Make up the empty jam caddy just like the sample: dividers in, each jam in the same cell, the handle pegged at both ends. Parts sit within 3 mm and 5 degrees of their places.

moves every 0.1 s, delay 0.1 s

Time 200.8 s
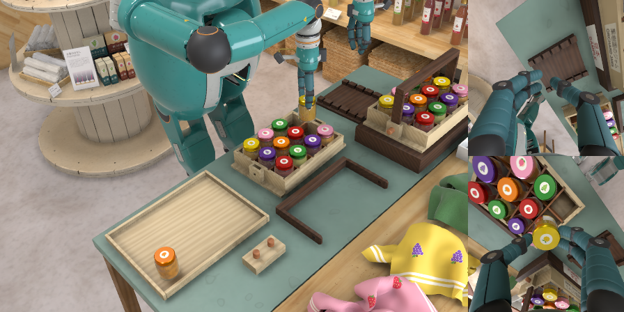C541 R529690527499599488501512599038t500471645i512527647m488526646e474626484 L573685578500600500520500402012t500515646i512486647m488486646e588617651

hold
hold
hold
R499504500
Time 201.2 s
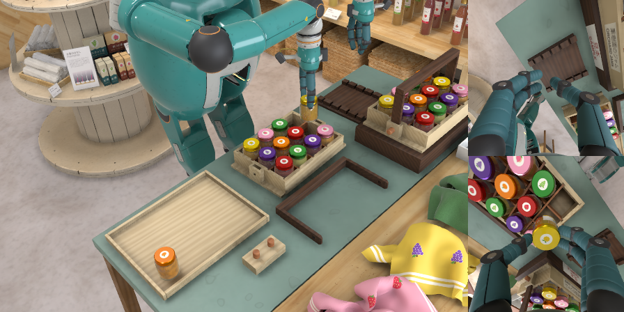C541 R530690527500599488501512599038t500471645i512527647m488526646e475627485 L573685578500600500520500402012t500515646i512486647m488486646e588617651

R499509499499500499500
R499514499
R500516500
R500514500
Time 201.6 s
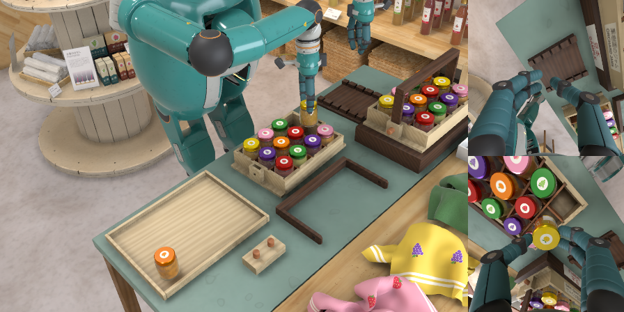C541 R530695527501599487502513599038t500471645i512527647m488526646e475629484 L573685578500600500520500402012t500515646i512486647m488486646e588617651

R500510500
R500506502
R500503502
R500501499504500500500
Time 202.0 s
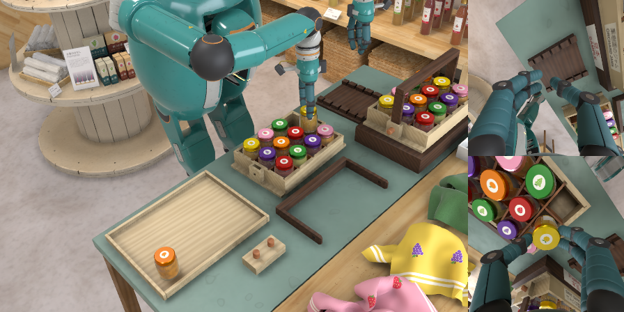C541 R530698527501599487502513599038t500471645i512527647m488526646e475632485 L573685578500600500520500402012t500515646i512486647m488486646e588617651

R500501496508500500500
R500502493510500500500
R500505493509500499500
R500509495507500499500
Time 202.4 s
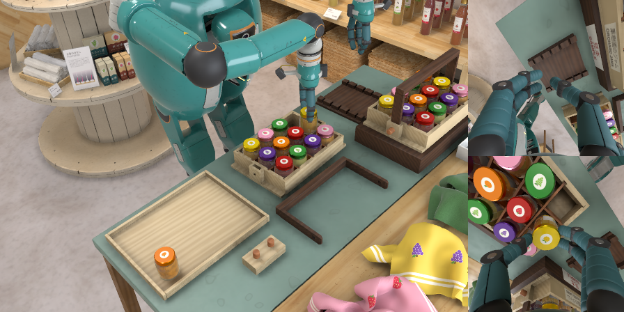C541 R530700525500600498502502600038t500471645i512527647m488526646e472634482 L573685578500600500520500402012t500515646i512486647m488486646e588617651

R499512497505500500500
R500512498
R500512499
R500509500
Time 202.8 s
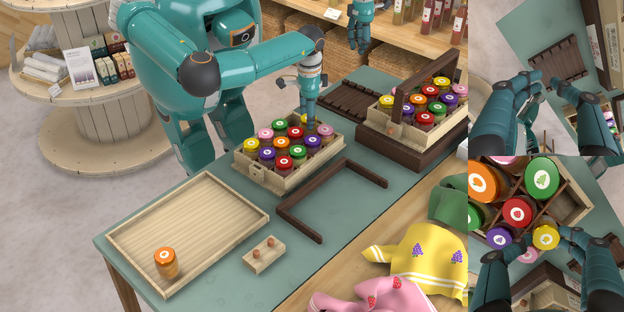C541 R530705524501600504502496600038t500471645i512527647m488526646e468639480 L573685578500600500520500402012t500515646i512486647m488486646e588617651

R500507500
hold
hold
hold
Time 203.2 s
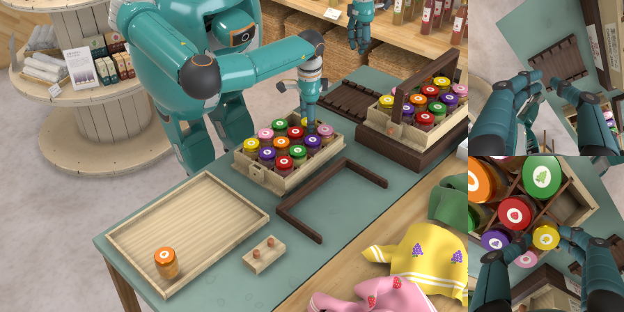C541 R530707524501600504502496600040t500470645i512528647m488527647e468640480 L573685578500600500520500402012t500515646i512486647m488486646e588617651

Rt500514496i500489497m500489497
Rt500499500i500499500m500499500
Rt500499500i500501500m500501500
Rt500498500i500503500m500503500
R499501500t500497500i500504500m500504500
Rt500494500i500507500m500508500
Rt500494500
Rt500497500i500504500m500504500
hold
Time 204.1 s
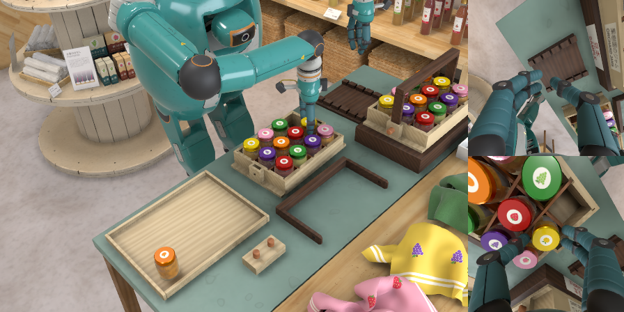C541 R530707524501600504502496600052t500464645i512534647m488534647e468640480 L573685578500600500520500402012t500515646i512486647m488486646e588617651

hold
R500496499
R499488498
R492483491
R483483481e480485487
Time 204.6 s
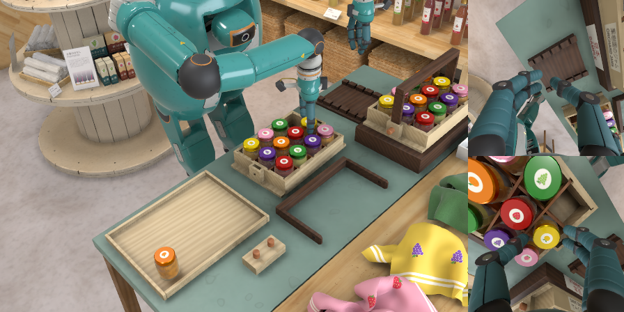C541 R529705524501600504502496600054t500463645i512535647m488535647e468639480 L573685578500600500520500402012t500515646i512486647m488486646e588617651

R475485471
R470486465500501500500
R466490461
R465495460
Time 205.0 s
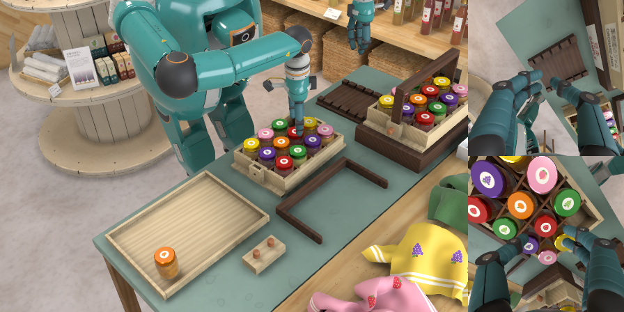C541 R520698512501600504502496600054t500463645i512535647m488535647e455634473 L573685578500600500520500402012t500515646i512486647m488486646e588617651

R465498460
R465499460500501501500
R465500459
R465500459e457491498
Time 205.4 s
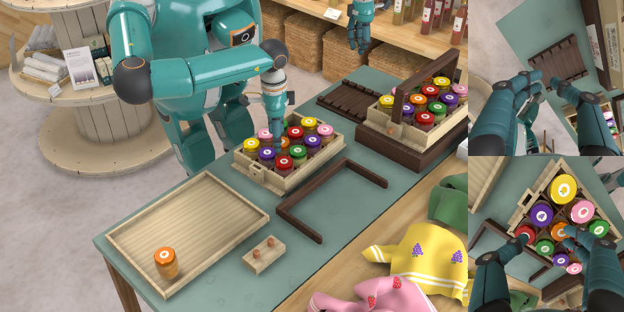C541 R505697495501600504503496600054t500463645i512535647m488535647e435631467 L573685578500600500520500402012t500515646i512486647m488486646e588617651

R465500459e459490500
R465500459e461492502
R465501460500501500500e464494504
R465499460e466492506
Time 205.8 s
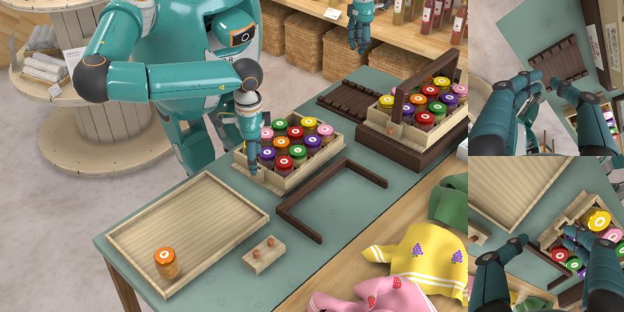C541 R490697477501600504503496600054t500463645i512535647m488535647e416628466 L573685578500600500520500402012t500515646i512486647m488486646e588617651

R465500459
R465501460500501501500
R465500460
R465500459
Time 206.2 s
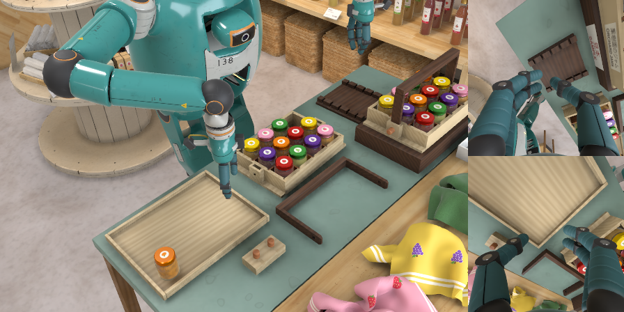C541 R475697459501600504505496600054t500463645i512535647m488535647e403625469 L573685578500600500520500402012t500515646i512486647m488486646e588617651

R465500459
R465500460499501500500
R465501460
R465503460e495498502
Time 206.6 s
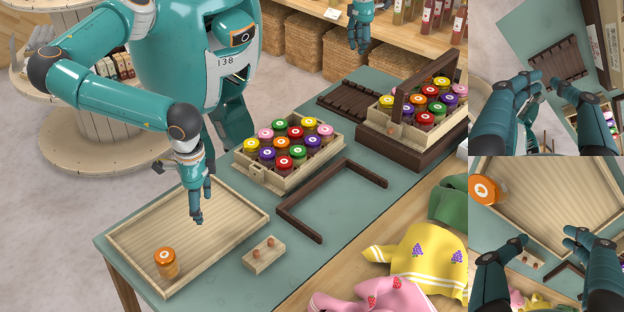C541 R460697441501600504506495600054t500463645i512535647m488535647e395624471 L573685578500600500520500402012t500515646i512486647m488486646e588617651

R467505463
R472504468
R477505475499501501500
R485503482
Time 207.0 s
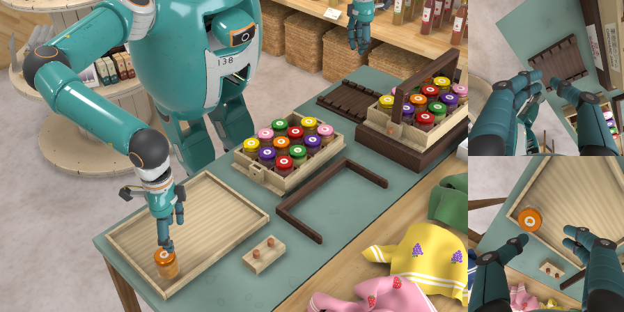C541 R447698425501600505506495600054t500463645i512535647m488535647e393625472 L573685578500600500520500402012t500515646i512486647m488486646e588617651

R491502490
R496501496
R499500499500500500500
hold
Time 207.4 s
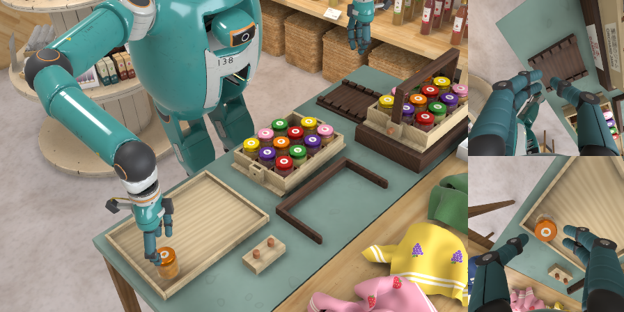C541 R442699420501600504507496600054t500463645i512535647m488535647e394626472 L573685578500600500520500402012t500515646i512486647m488486646e588617651

hold
R502508501
R504517501
R503520500
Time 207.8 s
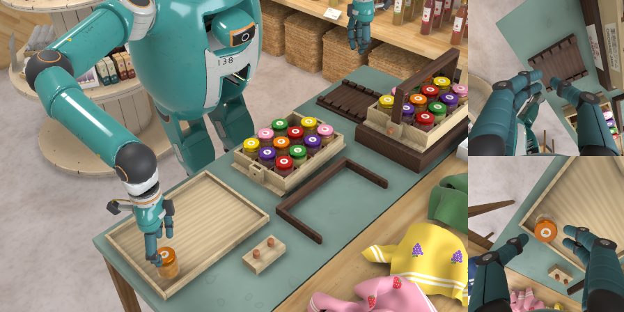C541 R443702420501600504507496600054t500463645i512535647m488535647e394626472 L573685578500600500520500402012t500515646i512486647m488486646e588617651

R501516500
R500510500
R500503500
hold
